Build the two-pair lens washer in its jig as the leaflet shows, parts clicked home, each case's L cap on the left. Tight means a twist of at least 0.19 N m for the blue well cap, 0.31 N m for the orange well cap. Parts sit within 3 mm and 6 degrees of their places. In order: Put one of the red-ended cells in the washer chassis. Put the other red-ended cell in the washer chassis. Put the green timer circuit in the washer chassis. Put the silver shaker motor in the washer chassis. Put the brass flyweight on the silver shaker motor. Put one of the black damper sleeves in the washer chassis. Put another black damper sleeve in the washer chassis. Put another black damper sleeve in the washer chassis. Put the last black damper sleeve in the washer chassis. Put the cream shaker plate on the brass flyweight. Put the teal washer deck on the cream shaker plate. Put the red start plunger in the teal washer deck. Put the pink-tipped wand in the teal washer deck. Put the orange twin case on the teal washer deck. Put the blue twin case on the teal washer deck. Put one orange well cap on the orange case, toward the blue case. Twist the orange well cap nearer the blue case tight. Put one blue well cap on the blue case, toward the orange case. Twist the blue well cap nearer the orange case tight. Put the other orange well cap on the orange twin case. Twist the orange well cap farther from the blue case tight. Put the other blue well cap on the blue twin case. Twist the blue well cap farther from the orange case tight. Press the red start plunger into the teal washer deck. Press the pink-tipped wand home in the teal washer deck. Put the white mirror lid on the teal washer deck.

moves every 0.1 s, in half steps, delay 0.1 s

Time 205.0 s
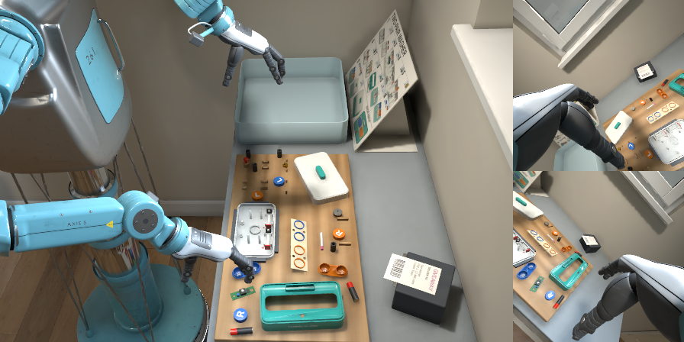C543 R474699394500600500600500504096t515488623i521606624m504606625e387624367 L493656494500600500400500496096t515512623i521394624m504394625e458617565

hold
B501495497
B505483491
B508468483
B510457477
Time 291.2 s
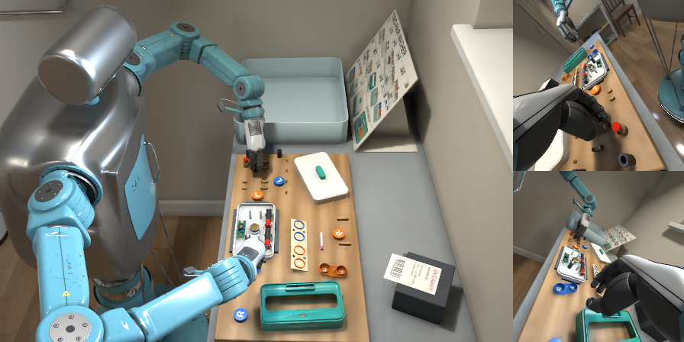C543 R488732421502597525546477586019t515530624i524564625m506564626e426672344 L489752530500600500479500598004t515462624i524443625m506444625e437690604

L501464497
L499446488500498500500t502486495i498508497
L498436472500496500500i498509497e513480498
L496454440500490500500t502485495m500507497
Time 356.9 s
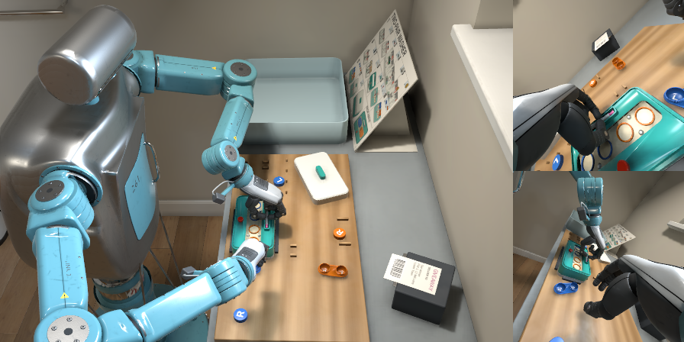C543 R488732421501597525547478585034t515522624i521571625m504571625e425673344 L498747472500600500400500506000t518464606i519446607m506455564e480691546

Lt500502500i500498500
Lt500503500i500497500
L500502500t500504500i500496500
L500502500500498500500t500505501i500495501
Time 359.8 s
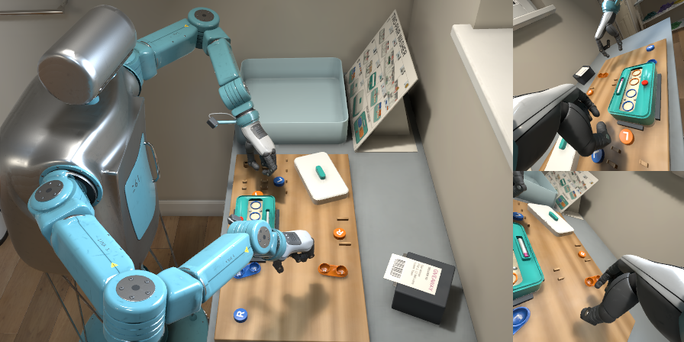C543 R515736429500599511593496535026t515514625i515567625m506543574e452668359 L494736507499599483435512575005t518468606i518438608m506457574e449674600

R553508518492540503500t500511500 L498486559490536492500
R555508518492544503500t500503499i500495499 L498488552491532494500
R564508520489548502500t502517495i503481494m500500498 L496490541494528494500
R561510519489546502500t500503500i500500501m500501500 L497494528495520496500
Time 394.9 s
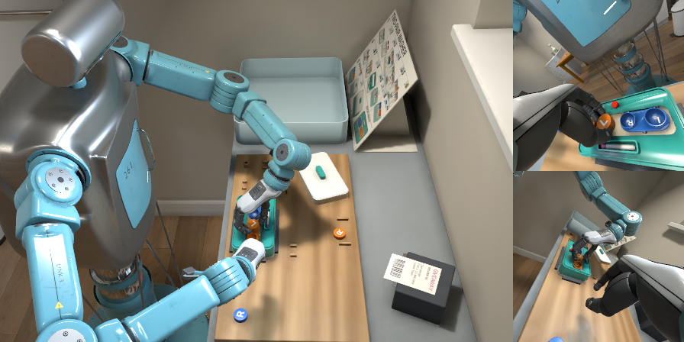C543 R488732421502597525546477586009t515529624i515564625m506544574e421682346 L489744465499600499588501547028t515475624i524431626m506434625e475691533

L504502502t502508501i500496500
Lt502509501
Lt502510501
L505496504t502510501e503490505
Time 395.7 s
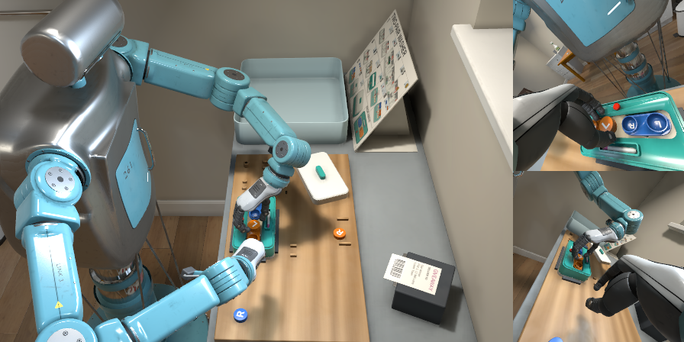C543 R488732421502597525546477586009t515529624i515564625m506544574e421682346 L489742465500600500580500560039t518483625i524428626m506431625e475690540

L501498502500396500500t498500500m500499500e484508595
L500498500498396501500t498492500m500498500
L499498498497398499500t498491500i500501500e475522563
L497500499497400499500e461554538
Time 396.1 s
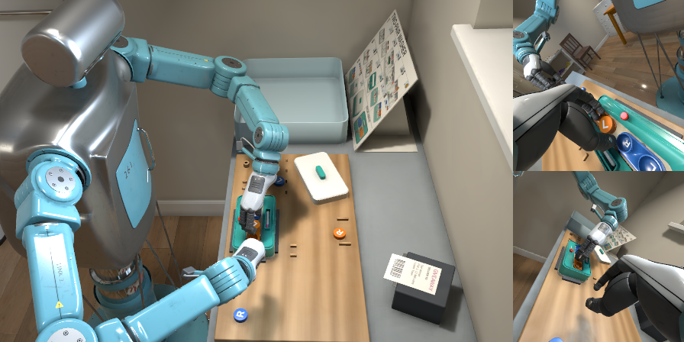C543 R488732421502597525546477586009t515529624i515564625m506544574e421682346 L489742466500600501517499599039t516483625i524428626m506430625e471693557

L497500499498398501500t499496499
L502502499498420501500
L503510498499456498500t500499500
L502514499
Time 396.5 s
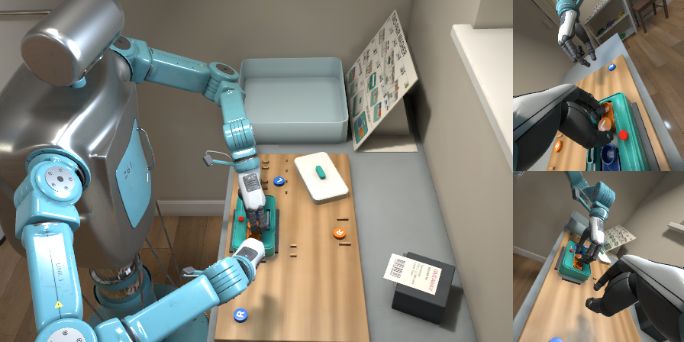C543 R488732421502597525546477586009t515529624i515564625m506544574e421682346 L489743465500600499456500590033t515477624i524429626m506430625e465702559

L500512500500496500500i500502499
L499512503t500495500i500506500m501505500
Lt500499500i500505500
Lm500505500
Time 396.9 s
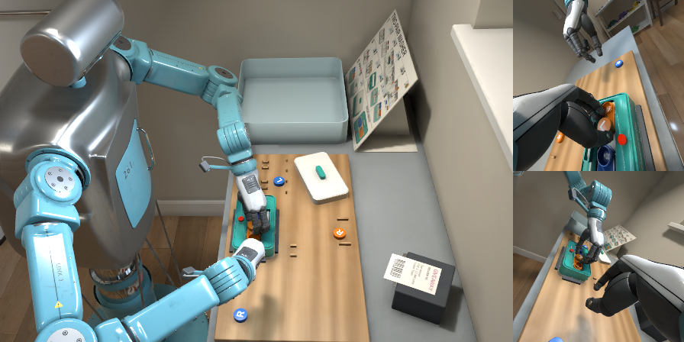C543 R488732421502597525546477586009t515529624i515564625m506544574e421682346 L489743465501600498452502588031t515478625i524431626m506432625e465703559

Li500507499m500505500
L498512504504528502500m500505500
L498512504506568501500m500505500
L499512506506594501500i500503500m500499500
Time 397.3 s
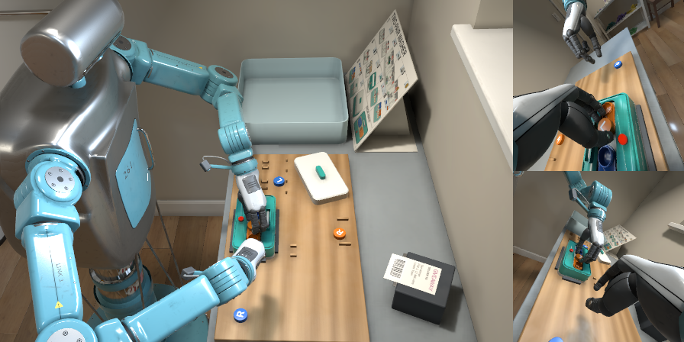C543 R488732421502597525546477586009t515529624i515564625m506544574e421682346 L489743465501600499465502594028t516479625i524433626m507437625e467699559

L502508503501602502500t500492499i500502500m500503499e525476469
L501504502500604500500t500490498i499503499m500504498
L500502500500604500500t500489498i499506498m500506498
L500502500501606502500t500490498i499507498m500506498
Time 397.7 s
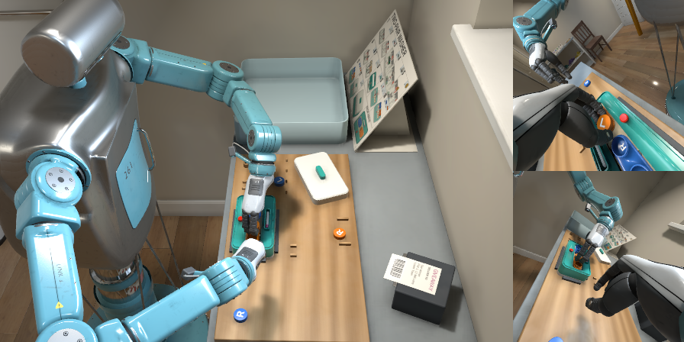C543 R488732421502597525546477586009t515529624i515564625m506544574e421682346 L489745465501600500537500593024t516475624i524434626m506438625e472695549

L499502503501608502500t499489498i499508498
L498502504500588500500t499494499i500505499m500502499
L497502507501548502500t498500500i500501500m500498500
Lt498501500i500499500m500498500
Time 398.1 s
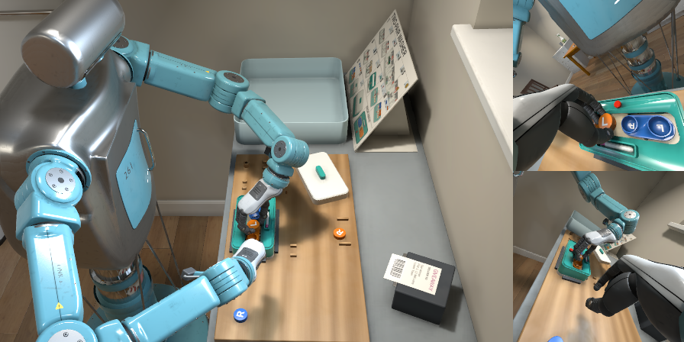C543 R488732421502597525546477586009t515529624i515564625m506544574e421682346 L489744465500600499587501550024t518475625i524434626m506439625e475692533

Lt498502500i500499500m500498500
L502500503t498503500i500498500m500497500
L502492503502498499500t498505500i500498500m500497500
L501486502502478499500t498506500i500497500m500497500
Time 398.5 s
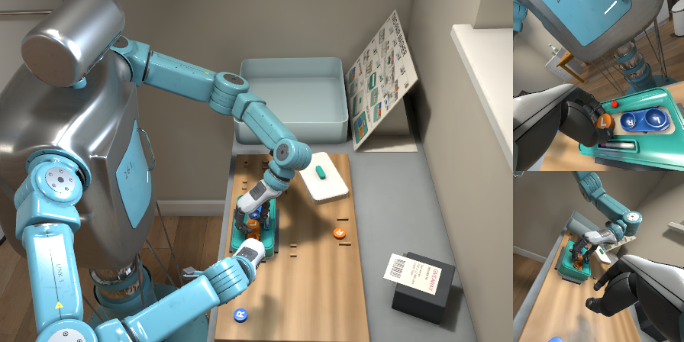C543 R488732421502597525546477586009t515529624i515564625m506544574e421682346 L489744465500600500588501548027t517475624i524431626m506435625e475692533

L501488502500440500500t499506500i500498500m501498500e497506564
L501496502500410500500t499503500i500498500m500498500e489514592
Re502492499 L499498503500400500500t499498500m500496500
L498498501498398501500i500500499m500497500
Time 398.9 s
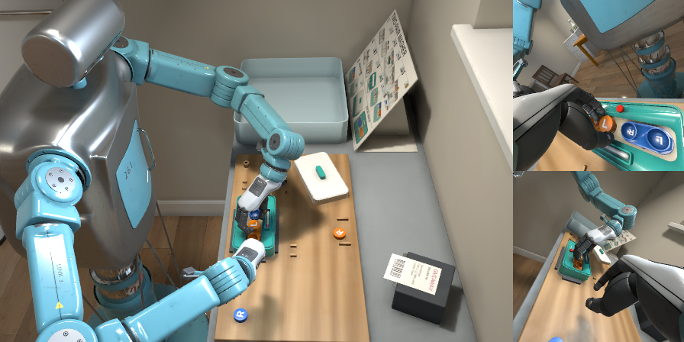C543 R488732421502597525546477586009t515529624i515564625m506544574e421682346 L489743466500600501555499583035t516481624i524429626m506432625e473694549

L497500499498400501500
L498500497498402501500t500498500e474526544
L499500498500400500500t500499500e468546521
L500502500500412500500
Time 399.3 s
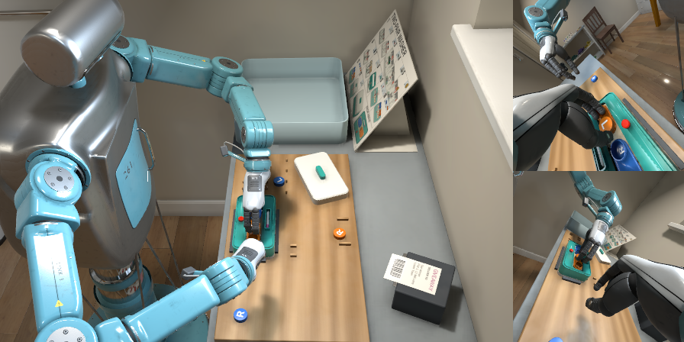C543 R488732421502597525546477586009t515529624i515564625m506544574e421681346 L489742466500600500485500599033t515478624i524429625m506430625e467699559

L502508499497446499500
L502514499499478498500
L503514501500494500500
L501512502i500500501
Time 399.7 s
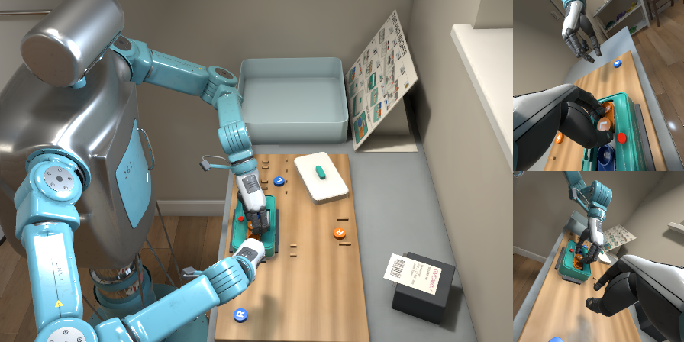C543 R488732421502597525546477586009t515529624i515564625m506544574e421681346 L489744465501600499453501588033t515478624i524430625m506430625e465703558

hold
Li500499501
L501512504
hold
hold
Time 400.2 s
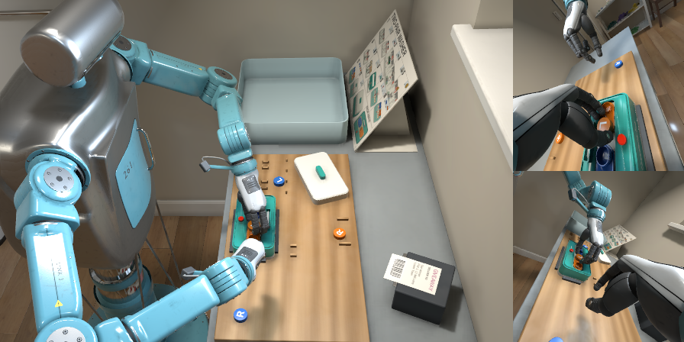C543 R488732421502597525546477586009t515529624i515564625m506544574e421681346 L489744465501600498453502588033t515478624i524430625m506430625e464704559

L501500504t500501500i500497501m500498500
L502490506i500496501
L502490503
Li500500499
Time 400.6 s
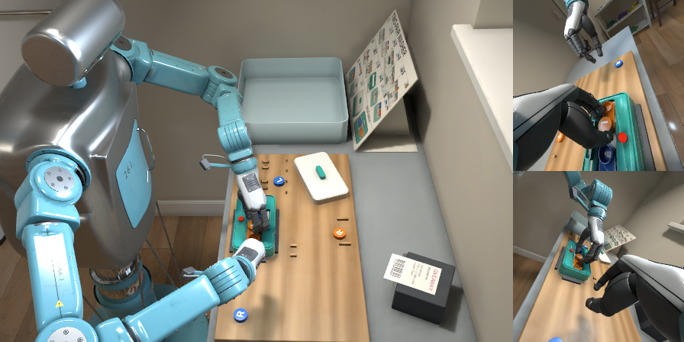C543 R488732421502597525546477586009t515529624i515564625m506544574e421681346 L489742466500600499453501588036t515478624i524426626m506428625e465703559

L500506500
L500514500i500502499
L500514500i500501500
L500512500
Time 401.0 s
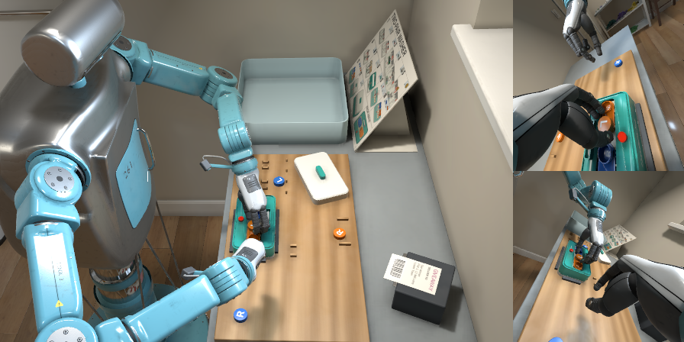C543 R488732421502597525546477586009t515529624i515564625m506544574e421681346 L489743466500600499453501588035t515478624i524428625m506428625e465703559

hold
L499512503
Li500499501
hold
hold
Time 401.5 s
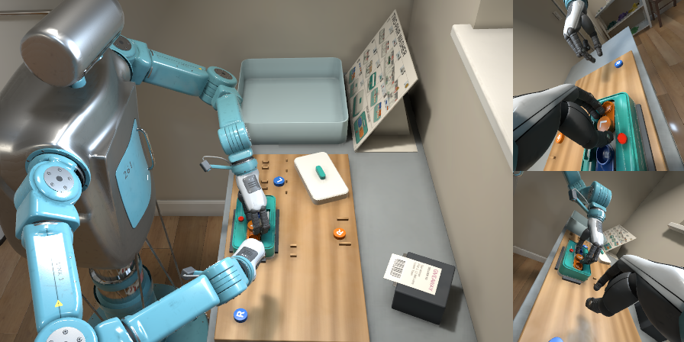C543 R488732421502597525546477586009t515529624i515564625m506544574e421681346 L489744465500600498453502588035t515478624i524429625m506428625e464704559

L501500504i500498501
L499490503
L501490502
hold
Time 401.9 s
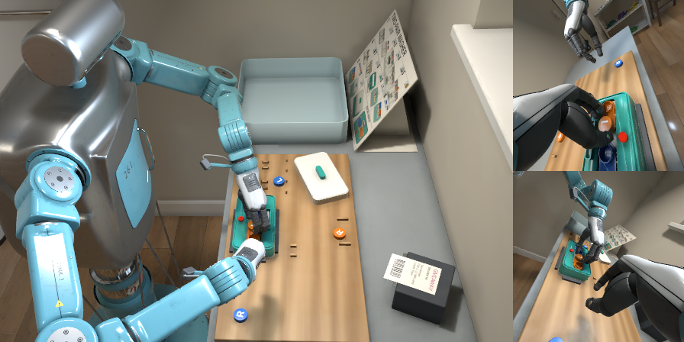C543 R488732421502597525546477586009t515529624i515564625m506544574e421681346 L489742466500600499453501588036t515478624i524427626m506428625e465703559

L500506500i500501499
L500514500
L500514500
L500512500
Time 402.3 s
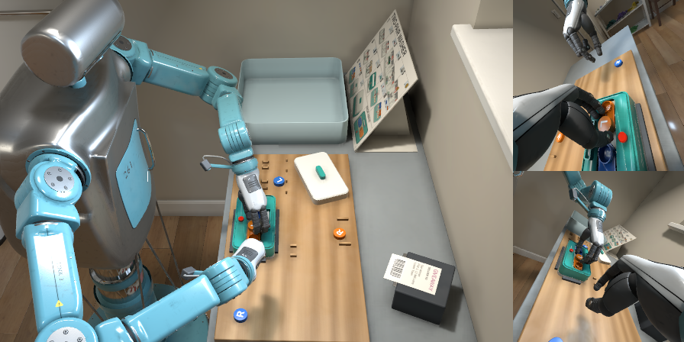C543 R488732421502597525546477586009t515529624i515564625m506544574e421681346 L489743466500600499453501588035t515478624i524428625m506428625e464703559

hold
L499512503
Li500499501
Li500499501
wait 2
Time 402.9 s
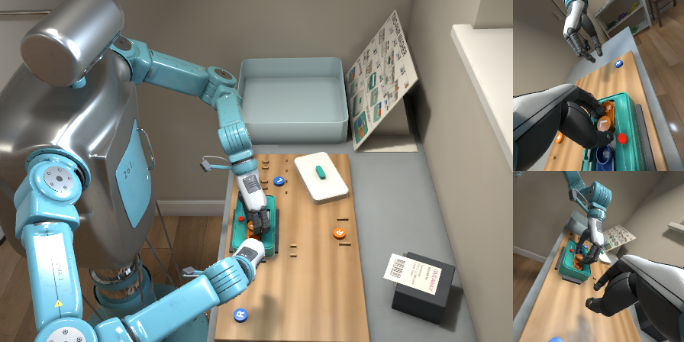C543 R488732421502597525546477586009t515529624i515564625m506544574e421681346 L489744465500600498453502588035t515478624i524429625m506428625e464704559

L499500503i500498501
L499490503
L501490502
hold
L500506500i500501499
